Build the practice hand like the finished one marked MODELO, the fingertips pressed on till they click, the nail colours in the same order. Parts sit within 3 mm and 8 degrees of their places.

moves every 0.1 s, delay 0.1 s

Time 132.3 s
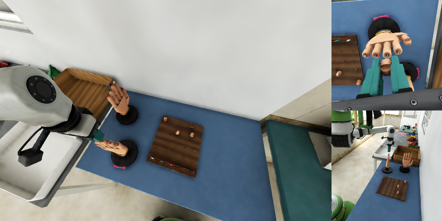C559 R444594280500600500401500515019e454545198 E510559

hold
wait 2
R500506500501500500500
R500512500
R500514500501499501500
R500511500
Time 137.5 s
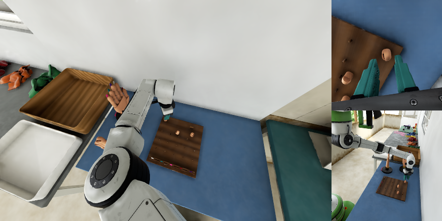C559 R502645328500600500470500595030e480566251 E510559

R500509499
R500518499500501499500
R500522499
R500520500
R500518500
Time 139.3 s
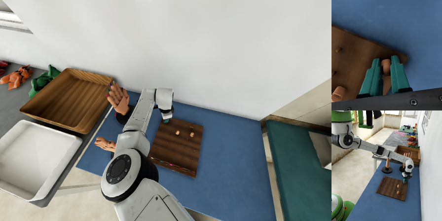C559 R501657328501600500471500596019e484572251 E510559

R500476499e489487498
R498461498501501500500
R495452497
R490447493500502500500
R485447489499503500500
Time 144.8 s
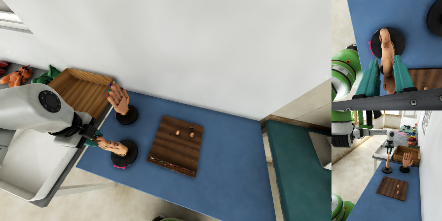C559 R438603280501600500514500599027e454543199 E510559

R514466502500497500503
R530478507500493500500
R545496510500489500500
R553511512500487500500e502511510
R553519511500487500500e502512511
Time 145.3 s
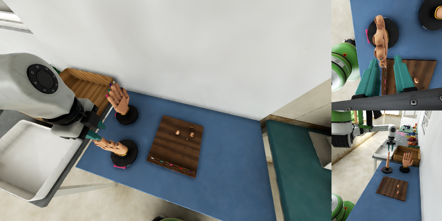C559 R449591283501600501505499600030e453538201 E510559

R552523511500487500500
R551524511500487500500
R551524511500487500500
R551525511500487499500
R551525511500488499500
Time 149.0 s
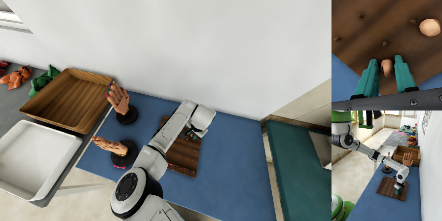C559 R540657303500600500431500572026e486583243 E510559

hold
hold
hold
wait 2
R500489500
R499478499
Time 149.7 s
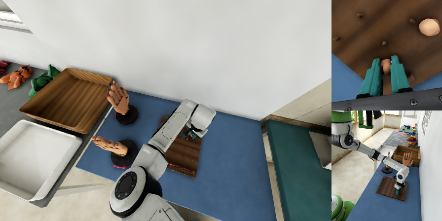C559 R540655303500600500431500572019e485582243 E510559

R491466498500503500500
R482460495500506500500
R471460492500508500500
R464464490500510500500
R459468489500512500500e472473478
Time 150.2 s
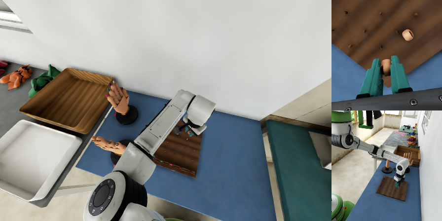C559 R529636300500600501439500579019e475573238 E510559

R457470488499513500500
R455471488499513500500
R455472488500513500500
R456472488500513500500
R456472487500513500500
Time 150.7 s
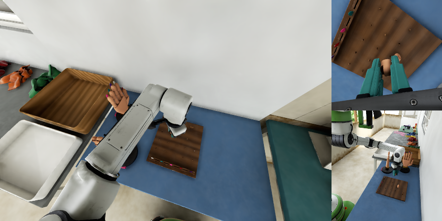C559 R508623295500600500457500591019e464562226 E510559

R456471488500513500500
R456471488500513500500
R456472488500513500500e488474475
R455472488500513500500
R455472488500513501500
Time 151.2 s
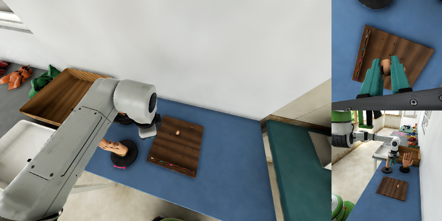C559 R485608288500600500480500598019e456549212 E510559

R456472488500513501500
R456472487500513500500
R456473487500513500500
R458478488500512500500e498482485
R461485490499511500500e498484488
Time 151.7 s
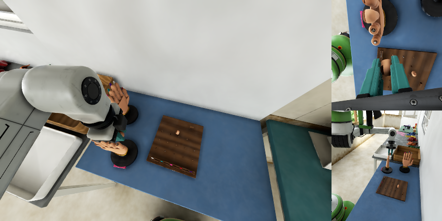C559 R459593281500600500506500600019e453538198 E510559

R471499492500509500500
R481511495500506501500
R491514498
R497514500
R500509500
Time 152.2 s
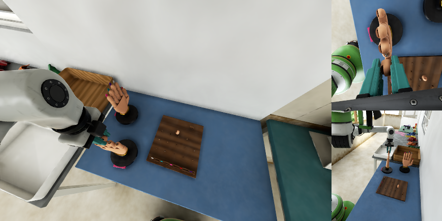C559 R450595278500600500515500599019e453536196 E510559

hold
hold
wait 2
R501506500500500499500
R501513500
R500515500
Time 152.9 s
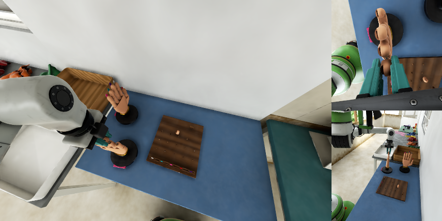C559 R450598278501600500515500599019e453538196 E510559

R500511500
R500509500
R500509499
R500511499
R501513500
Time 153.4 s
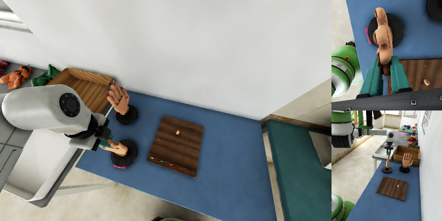C559 R450602278501600500515499599019e454542196 E510559

R501513499
hold
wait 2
R500505500
R500501499499500499510
R500500499500500500508
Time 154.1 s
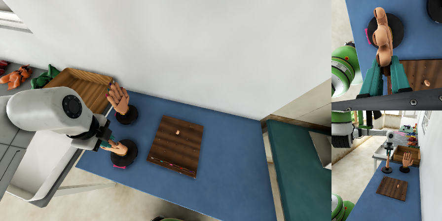C559 R450603278501600500515500599019e454543196 E510559

R501500500500500500500
hold
hold
hold
hold
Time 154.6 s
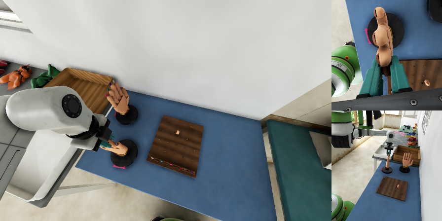C559 R450603278501600500515500599019e454543196 E510559

hold
hold
hold
R500489499e499491500
R500477500500499500500e498484500
R504472502500497500500
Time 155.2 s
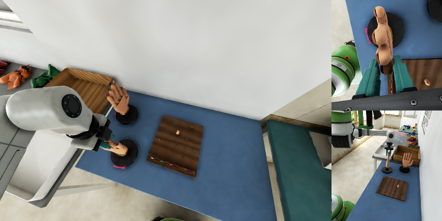C559 R450601278501600500515500599027e454540196 E510559

R512476505500494500503
R525489510500486500500
R538504515500479500500
R545517518500475500500
R548524519500474500500e504516525
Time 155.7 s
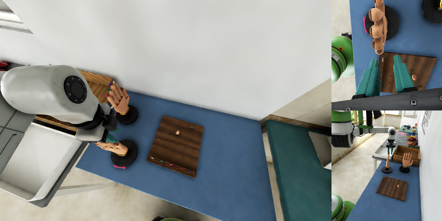C559 R462596283501600500491500600028e454541202 E510559

R548527519500474500500
R547527518500474500500
R547527518500473500500
R547527518500473500500
R547527519500473500500e514522533
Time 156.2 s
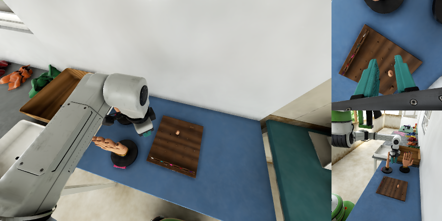C559 R485609292500600500450500587030e457550214 E510559

R547527519500474500500
R546529518500475500500
R544532517500475500500
R539536515500477500500
R533538513500481500500
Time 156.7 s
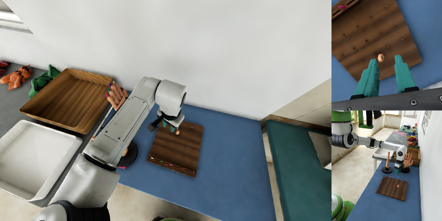C559 R509624302500600500416500555030e466563231 E510559

R523538509501487500500
R513535505501493500500e513517505
R505527502500497500500
R502518500
R500509500
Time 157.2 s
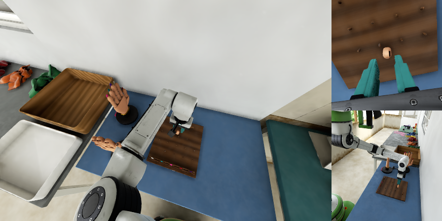C559 R519643307500600500407500536030e475574237 E510559

hold
hold
hold
hold
R499508500500497500500
R499517500501494500500
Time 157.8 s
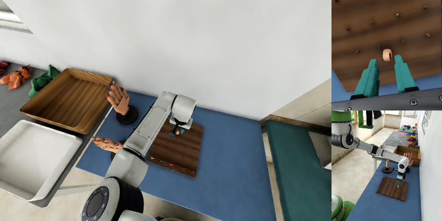C559 R519646307500600500406500535030e476576237 E510559

R500521500
R500520500
R500518500
R500514500500500500500
R500508500
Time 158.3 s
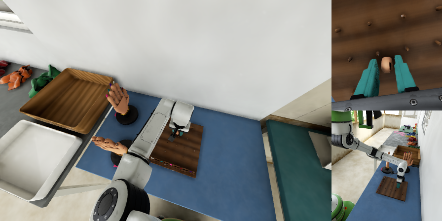C559 R519655307500600501405500531030e479580236 E510559

hold
hold
R500499500500500500480
hold
hold
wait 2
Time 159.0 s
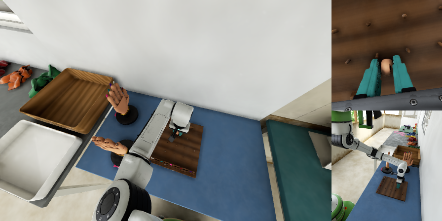C559 R519657307500600500405500531019e480581236 E510559

R500500499
hold
hold
R500500500
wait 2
R500489500
R499476500500499500500e492489501
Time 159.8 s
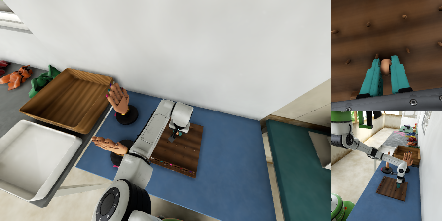C559 R519657307500600500405500531019e479581236 E510559

R494462498500495500500e487484498
R488455495500489500500e484482493
R479453490500482500500e482484485
R471455486500475499500e482487479
R465460484499470499500
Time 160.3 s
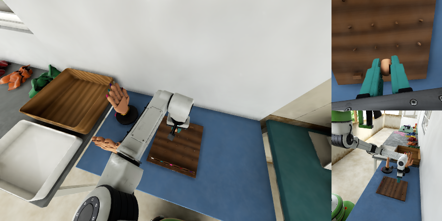C559 R513636304500600501401500512019e471572230 E510559

R462463482499467500500
R460465482499466500500
R459466481500465500500
R458467481500465500500e485482474
R458468481499465500500e481471475
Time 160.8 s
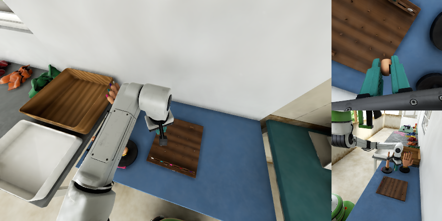C559 R494618295500600501409501458019e465570218 E510559

R458467481499464500500e481464476
R459467481500464500500e485468475
R459468481500465500500e487467475
R460471482500465500500e490473477
R463476483500468500500e494482480
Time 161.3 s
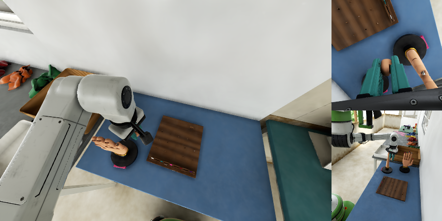C559 R470600284500600500459500409019e456551202 E510559

R467483485500472500500e496484483
R475496489500479500500e497485486
R483508492500485501500e499494491
R492515496e501504495
R498515499500498500500
